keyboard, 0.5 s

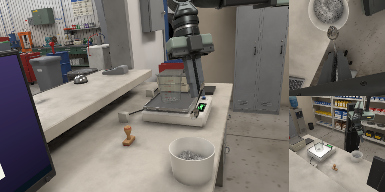R 121 175 539, 8 94 -33, 98 -1 22, 6. Camera 450, -3 30 95, 100 9 0

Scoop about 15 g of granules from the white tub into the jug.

> f52 i1 x6
